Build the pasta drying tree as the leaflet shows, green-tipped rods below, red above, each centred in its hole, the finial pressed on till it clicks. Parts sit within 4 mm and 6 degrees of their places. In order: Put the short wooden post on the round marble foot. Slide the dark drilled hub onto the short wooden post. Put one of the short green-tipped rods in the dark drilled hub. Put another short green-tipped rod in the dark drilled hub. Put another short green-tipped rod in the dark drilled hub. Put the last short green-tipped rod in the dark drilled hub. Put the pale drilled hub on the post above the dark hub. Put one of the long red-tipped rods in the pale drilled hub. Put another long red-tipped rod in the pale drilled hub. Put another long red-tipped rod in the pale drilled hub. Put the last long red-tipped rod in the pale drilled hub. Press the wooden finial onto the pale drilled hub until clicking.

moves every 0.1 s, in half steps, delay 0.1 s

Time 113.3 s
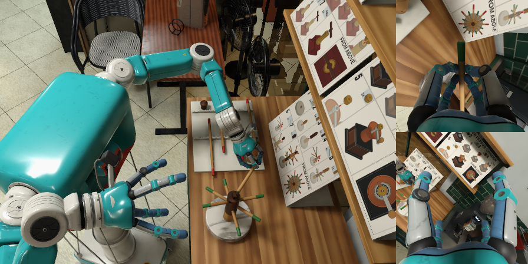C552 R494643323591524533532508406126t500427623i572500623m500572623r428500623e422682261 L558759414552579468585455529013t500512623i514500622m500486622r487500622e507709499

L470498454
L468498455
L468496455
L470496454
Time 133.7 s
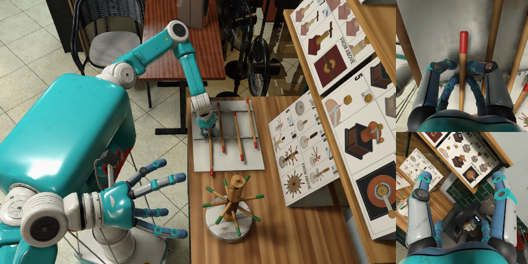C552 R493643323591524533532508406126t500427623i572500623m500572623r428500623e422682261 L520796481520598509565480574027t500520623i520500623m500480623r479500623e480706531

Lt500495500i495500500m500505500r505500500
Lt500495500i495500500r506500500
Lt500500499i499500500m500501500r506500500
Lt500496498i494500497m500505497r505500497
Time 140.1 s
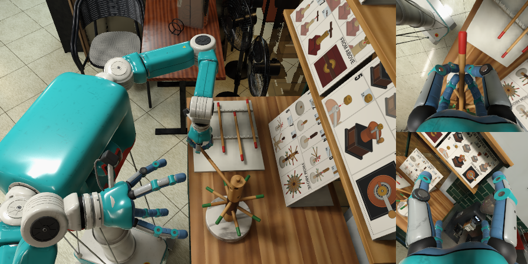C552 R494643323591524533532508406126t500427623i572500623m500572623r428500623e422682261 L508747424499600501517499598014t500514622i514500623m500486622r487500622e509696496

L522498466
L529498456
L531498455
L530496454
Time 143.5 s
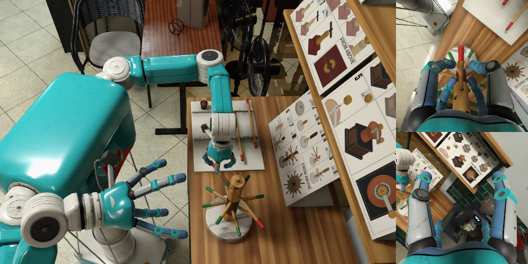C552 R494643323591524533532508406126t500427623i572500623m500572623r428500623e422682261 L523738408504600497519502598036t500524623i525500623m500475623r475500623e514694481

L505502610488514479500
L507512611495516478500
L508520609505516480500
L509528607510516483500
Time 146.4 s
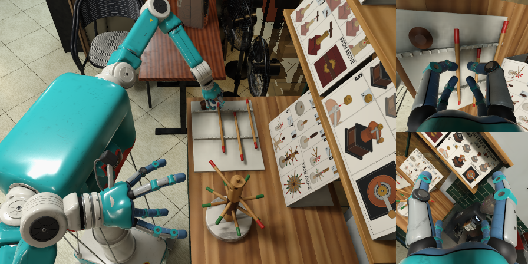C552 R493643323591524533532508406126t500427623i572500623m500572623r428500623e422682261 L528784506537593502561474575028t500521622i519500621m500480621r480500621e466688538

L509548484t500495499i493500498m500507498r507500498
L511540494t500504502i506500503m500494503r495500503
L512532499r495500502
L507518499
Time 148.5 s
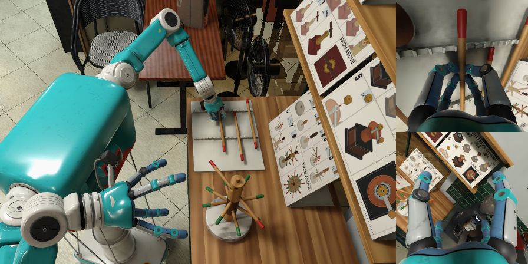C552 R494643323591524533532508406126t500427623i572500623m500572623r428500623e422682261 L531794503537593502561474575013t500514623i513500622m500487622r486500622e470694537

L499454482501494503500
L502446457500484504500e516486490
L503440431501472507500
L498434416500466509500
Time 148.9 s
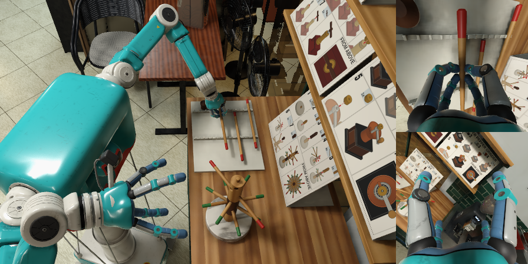C552 R493643324591524533532508406126t500427623i572500623m500572623r428500623e422682261 L532784497535594506555475580013t500514623i513500622m500487622r486500622e473691535

L489434412499464508500
L483432411497462507500
L479434411495462506500
L471436413496462505500
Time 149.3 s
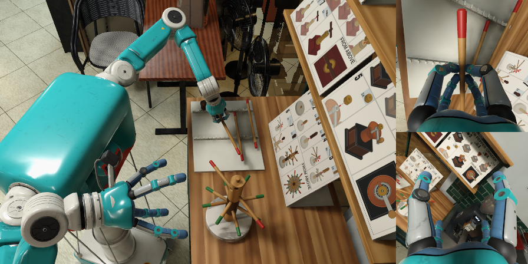C552 R493643323591524533532508406126t500427623i572500623m500572623r428500623e422682261 L529770478526596513532479592013t500514623i513500622m500487622r486500622e482694529

L466438415494462504500
L462440415492462503500
L457442415491462505500
L451444414491464505500
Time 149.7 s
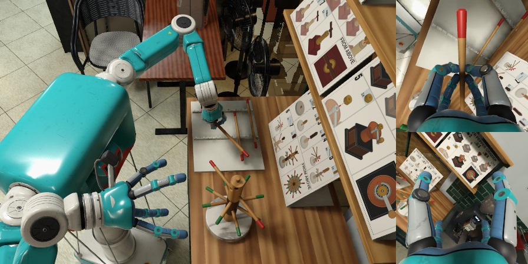C552 R493643323591524533532508406126t500427623i572500623m500572623r428500623e422682261 L521757459520597515506484599013t500514623i513500622m500487622r486500622e494695519

L449448413491464505500e554492434
L446452414490466502500e551492431
L444454415490466502500i480501488r520501488e548494427
L440458414489468504500
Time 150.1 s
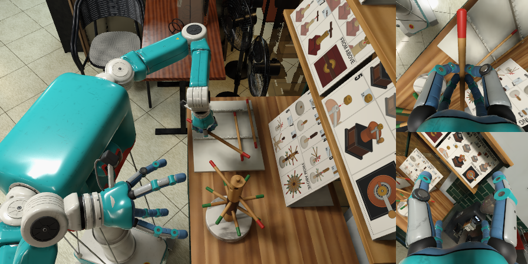C552 R494643323591524533532508406126t500427623i572500623m500572623r428500623e422682261 L510747441513598512481490598013t500514623i513500622m500487622r486500622e505694505

L438462413489468504500
L438466413489470504500
L438470413490474507500
L437476412490476507500
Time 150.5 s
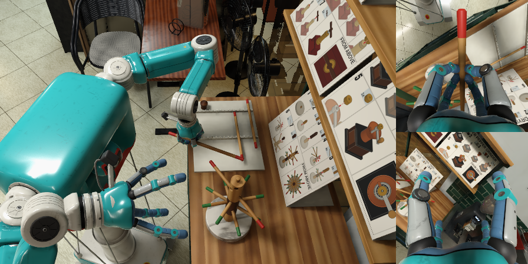C552 R494643323591524533532508406126t500427623i572500623m500572623r428500623e422682261 L497739422508599508460496592013t500514623i513500622m500487622r486500622e513692485

L436482409491478505500
L438488408491482505500
L442492410491486505500
L452496421493490506500i480501488r520501487
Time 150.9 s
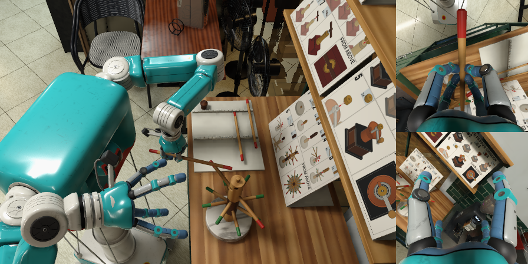C552 R493643323591524533532508406126t500427623i572500623m500572623r428500623e422682261 L483736403503600503447499585013t500514623i513500622m500487622r486500622e515691462

L464500440496494505500i480501488r520501487
L480500467i480501489r520501488
Li480501489r520501488
L497498501498500499500i480501489r520501488
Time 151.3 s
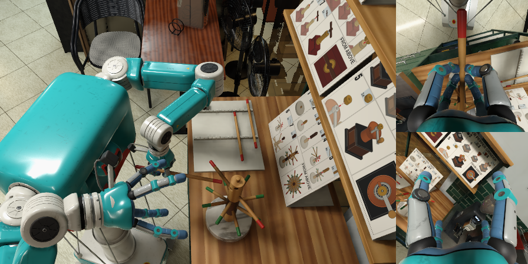C552 R493643323591524533532508406126t500427623i572500623m500572623r428500623e422682261 L477737392500600501444499583013t500514623i513500622m500487622r486500622e514691453

L499498502i480501488r520501488
L500500500i480501488r520501488
L507512499i480502488r520501488
L516524498500502500500i480502488r520502488
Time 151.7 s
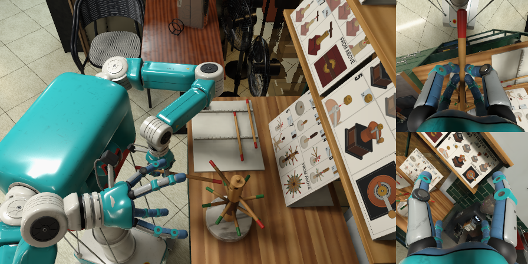C552 R493643323591524533532508406126t500427623i572500623m500572623r428500623e422682261 L477737392500600500444500583013t500514623i513500623m500487622r486500622e514692453

L523524497i480502488r520502488
L523516497i480502488r520502488
L513506499i480502488m500520488r520502488
Li480502488r520502488
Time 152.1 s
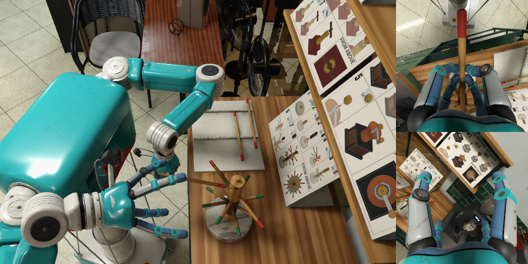C552 R494643323591524533532508406126t500427623i572500623m500572623r428500623e422682261 L482742391500600500444500583013t500514623i513500623m500487622r486500622e515695455

Li480502488r520502488
Li480502488r520502488
L498496499i480502488r520502488
L503496499i480502488r520502488
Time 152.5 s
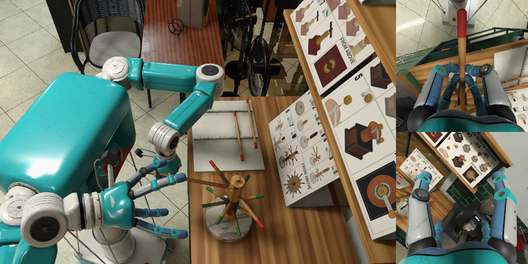C552 R494643323591524533532508406126t500427623i572500623m500572623r428500623e422682261 L482742391500600500444500583013t500514623i513500623m500487622r486500622e515695455

L507498499i480502488r520502488
L510498498i480502488r520502488
L510498498i480502488r520502488
L510498498i480502488r520502488
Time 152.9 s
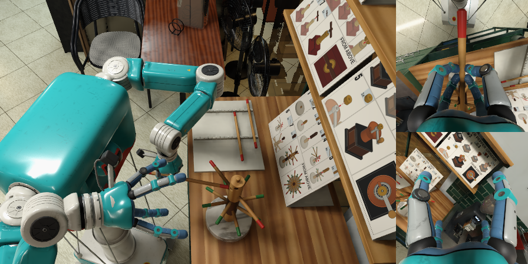C552 R494643323591524533532508406126t500427623i572500623m500572623r428500623e422682261 L484742391500600500444500583013t500514623i513500623m500487622r486500622e515695456

L510498498i480502488r520502488
L510496498i480502488r520502488
L510496498i480502488r520502488
L510496498i480502488r520502488
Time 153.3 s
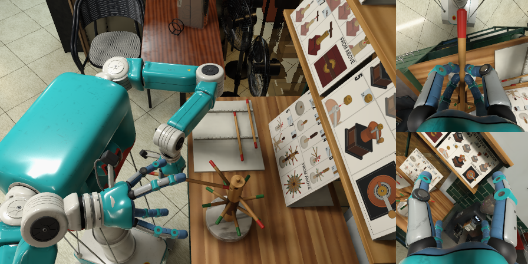C552 R494643323591524533532508406126t500427623i572500623m500572623r428500623e422682261 L486742390500600500444500583013t500514623i513500623m500487622r486500622e515695456

L510498498i480502488r520502488
L510498498t500484491i480502488r520502488
L509498500i480502488r520502488
L509496500i480502488r520502488
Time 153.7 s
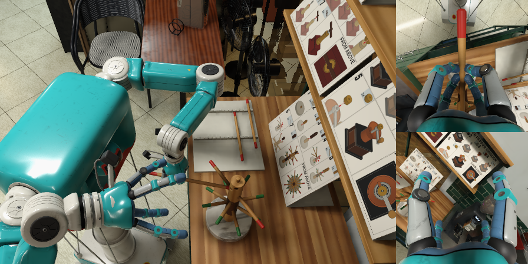C552 R494643323591524533532508406126t500427623i572500623m500572623r428500623e422682261 L489742390500600500444500583013t500514623i513500623m500487622r486500622e515695457

L510496498i480502488r520502488
L510496498i480502488r520502488
L510498498i480502488r520502488
Li480502488r520502488
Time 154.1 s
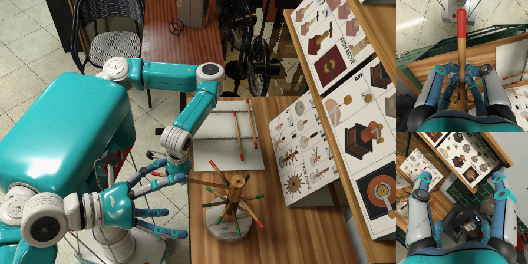C552 R494643323591524533532508406126t500427623i572500623m500572623r428500623e422682261 L491742389500600500444500583013t500514623i513500623m500487622r486500622e515695457

Li480502488r520502488
Li480502488r520502488
Li480502488r520502488
L502496501t500485492i478500487m500521487
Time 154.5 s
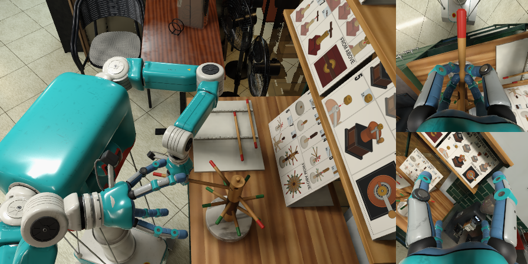C552 R494643323591524533532508406126t500427623i572500623m500572623r428500623e422682261 L492742389500600500444500583013t500514623i513500623m500487622r486500622e515695457

L519496497
L538496493
L548498491
L551498490
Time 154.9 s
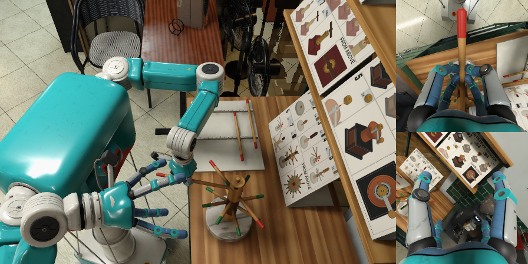C552 R493643323591524533532508406126t500427623i572500623m500572623r428500623e422682261 L497742388500600500444500583013t500514623i513500623m500487622r486500622e515695458

L552498491
L552498491
L552496491
L552496491
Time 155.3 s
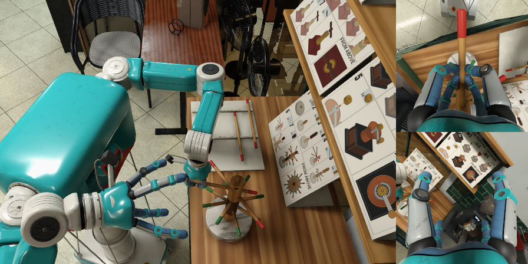C552 R494643323591524533532508406126t500427623i572500623m500572623r428500623e422682261 L509742386500600500444500583013t500514623i513500623m500487622r486500622e515696457

L552496491
L551498490
L546498490500500500500
L541496492
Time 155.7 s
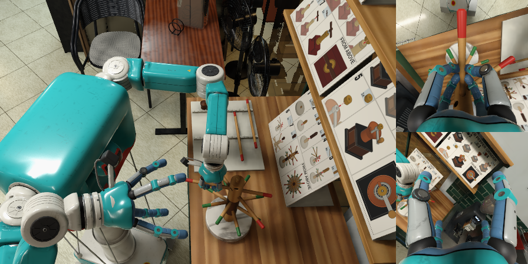C552 R494643323591524533532508406126t500427623i572500623m500572623r428500623e422682261 L520742383500600500444500583013t500514623i513500623m500487622r486500622e515696455

L524496495
L507498499501500498500
hold
L497496501
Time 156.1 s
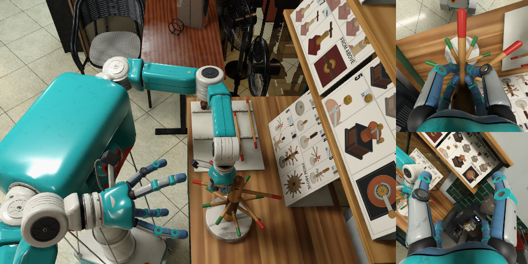C552 R494643323591524533532508406126t500427623i572500623m500572623r428500623e422682261 L525742383500600501444499583013t500514623i513500623m500487622r486500622e514695453

L497496501500500500500t500488494i483500491m500516491r516500492
Lt500496498i494500497m500506497r506500497
Lt500501500i501500500m500499500r499500500
Lt500502500i502500500m500498500r498500500
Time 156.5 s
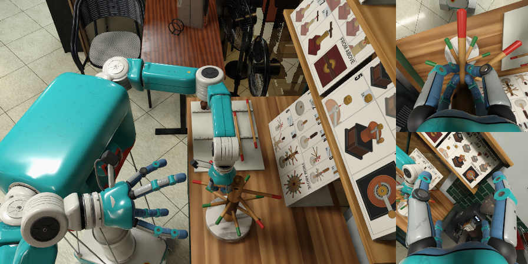C552 R494643323591524533532508406126t500427623i572500623m500572623r428500623e422682261 L525742383500600501444499583015t500515623i514500623m500486623r485500623e514695454

Lt500503500i503500500m500497500r497500500
Lt500504500i504500500m500496500r497500500
Lt500508500i510500500m500490500r491500500
Lm500492500r491500500
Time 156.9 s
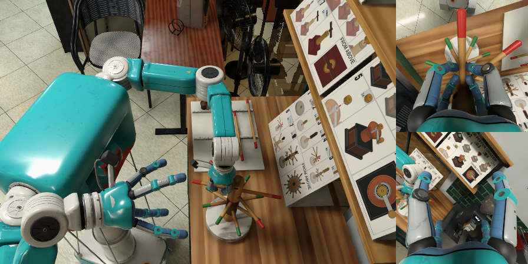C552 R494643323591524533532508406126t500427623i572500623m500572623r428500623e422682261 L525742383500600501444499583023t500519623i518500623m500483623r481500623e514695454

Li506500500r495500500
hold
hold
hold
L496494500
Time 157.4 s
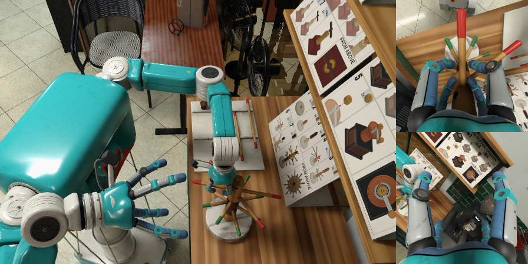C552 R494643323591524533532508406126t500427623i572500623m500572623r428500623e422682261 L525742383500600501444499583036t500525623i525500623m500476623r475500623e514695454

L486478502
L471460507
L458454510498498499500
L456456515497496497500
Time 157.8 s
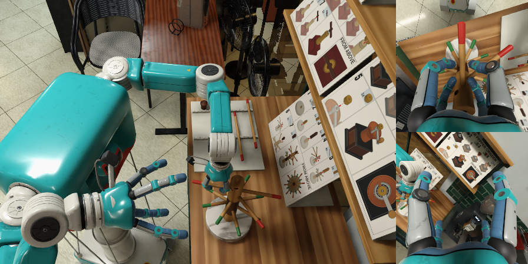C552 R494643323591524533532508406126t500427623i572500623m500572623r428500623e422682261 L520736384501600500444500583036t500525623i525500623m500475623r475500623e514692455

L475464526493486490500
L499472537490478484500
L513480543486474483500
L517484545484472482500
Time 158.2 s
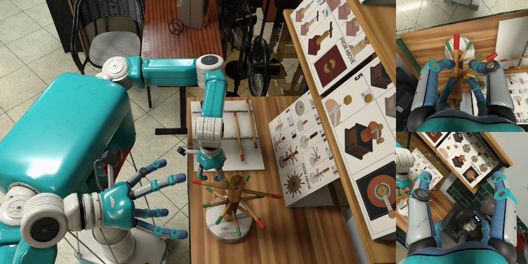C552 R494643323591524533532508406126t500427623i572500623m500572623r428500623e422682261 L519730390511599494434512574036t500525623i525500623m500475623r475500623e515689465

L516488547484468482500
L516494547485468484500
L518504548484468486500
L521508551483468488500
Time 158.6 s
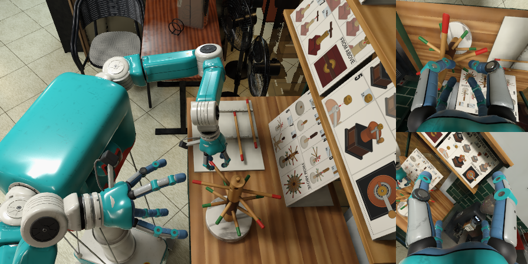C552 R493643323591524533532508406126t500427623i572500623m500572623r428500623e422682261 L523729400525596487421528554036t500525623i525500623m500475623r475500623e514690479

L521514551484468491500e486508566
L521520551484466491500
L521526551484466493500
L520532553485466495500
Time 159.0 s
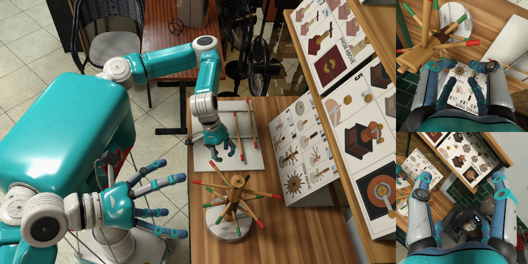C552 R493643323591524533532508406126t500427623i572500623m500572623r428500623e422682261 L528734411535592483412539529036t500525623i525500623m500475623r475500623e510693492

L522536554485466495500
L522540554486466498500
L522542554485464500500
L522544554487464501500
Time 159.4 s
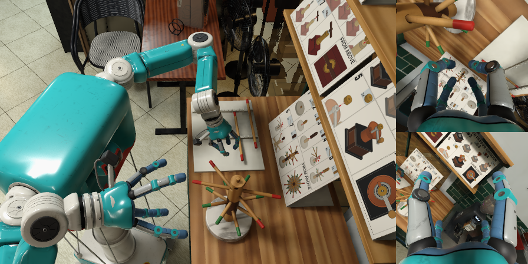C552 R493643323591524533532508406126t500427623i572500623m500572623r428500623e422682261 L534743422541590482409542501036t500525623i525500623m500475623r475500623e505698504

L522548554488464501500
L523550552488464503500
L523548550487466505500
L523548552487464505500
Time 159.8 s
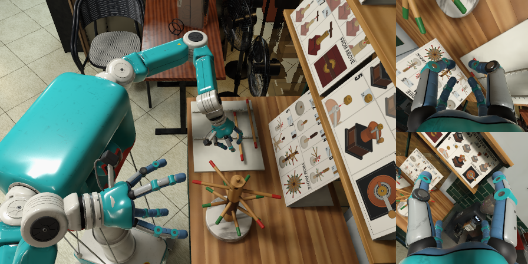C552 R494643323591524533532508406126t500427623i572500623m500572623r428500623e422682261 L539753434543589485411538473036t500525623i525500623m500475623r475500623e500703512

L523548552489464506500
L522546549490464507500e482514520
L522542547490464507500e482512520
L522540547490464507500e485508518
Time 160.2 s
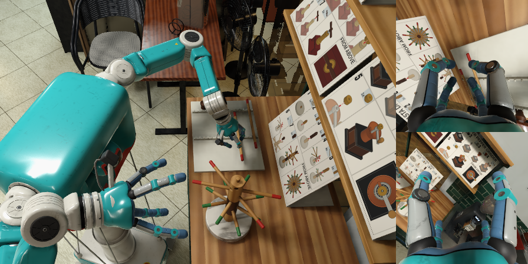C552 R494643323591524533532508406126t500427623i572500623m500572623r428500623e421681261 L544764444542590489420531448036t500525623i525500623m500475623r475500623e496707517

L521538547490464507500e486510516
L520534544490466507500
L516524538492470507500
L511518529495478506500
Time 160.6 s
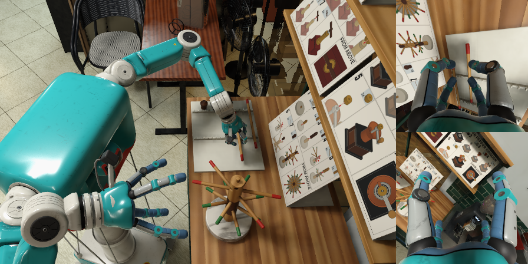C552 R494643323591524533532508406126t500427623i572500623m500572623r428500623e422682261 L548772454538592493435522428036t500525623i525500623m500475623r475500623e493709520

L506506516497488503500
L502500505
hold
hold
L498518510t500502500i502500500m500498500r499500500
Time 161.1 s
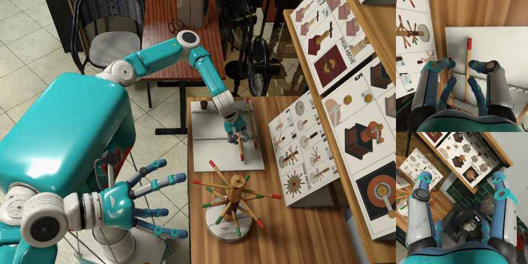C552 R493643323591524533532508406126t500427623i572500623m500572623r428500623e422682261 L549773456538592494438520424036t500525623i525500623m500475623r475500623e493709520

L499542522
L499562530501500498500t500501500
L501568531
L505562524
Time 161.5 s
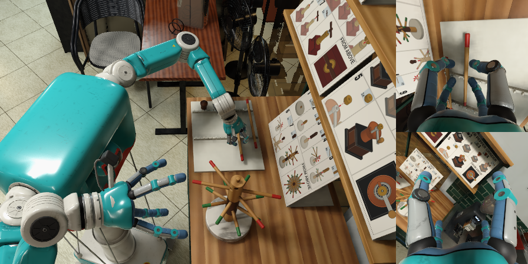C552 R493643323591524533532508406126t500427623i572500623m500572623r428500623e422682261 L550783460538592494438521424040t500527623i527500623m500474623r474500623e490714522

L508550512
L511540505
L511532500
L507518499
